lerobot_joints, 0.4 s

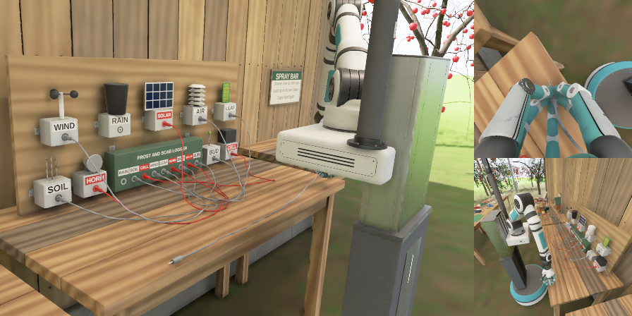R joints 56 43 121 80 -12 132, 295 -440 50, 0 -36 -93, -1 93 -36, 8, tips 0 -12 141, 11 -3 146, 7 9 142, -8 9 142, -11 -3 146. Torso joints 766. Base. Camera -370 1099 514, 58 -78 -25, -79 -60 6
{"j1.pos": 56.1, "j2.pos": 43.3, "j3.pos": 120.8, "j4.pos": 79.8, "j5.pos": -11.8, "j6.pos": 132.1, "grip.pos": 5, "thumb_x.pos": 0.0, "thumb_y.pos": -11.8, "thumb_z.pos": 141.1, "index_x.pos": 10.7, "index_y.pos": -2.7, "index_z.pos": 145.6, "middle_x.pos": 7.3, "middle_y.pos": 8.6, "middle_z.pos": 142.2, "ring_x.pos": -8.0, "ring_y.pos": 9.4, "ring_z.pos": 142.0, "little_x.pos": -10.6, "little_y.pos": -2.7, "little_z.pos": 146.0, "t1.pos": 765.7, "forward.pos": 0.0, "left.pos": 0.0, "turn_left.pos": 0.0}

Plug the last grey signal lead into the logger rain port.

{"j1.pos": 56.1, "j2.pos": 42.6, "j3.pos": 121.0, "j4.pos": 82.2, "j5.pos": -11.8, "j6.pos": 129.6, "grip.pos": 8, "thumb_x.pos": 0.0, "thumb_y.pos": 4.2, "thumb_z.pos": 130.0, "index_x.pos": -26.3, "index_y.pos": 8.3, "index_z.pos": 108.6, "middle_x.pos": -12.7, "middle_y.pos": -15.4, "middle_z.pos": 116.2, "ring_x.pos": 12.0, "ring_y.pos": -13.6, "ring_z.pos": 117.0, "little_x.pos": 28.3, "little_y.pos": 8.3, "little_z.pos": 109.0, "t1.pos": 765.6, "forward.pos": 0.1, "left.pos": 0.0, "turn_left.pos": 0.0}
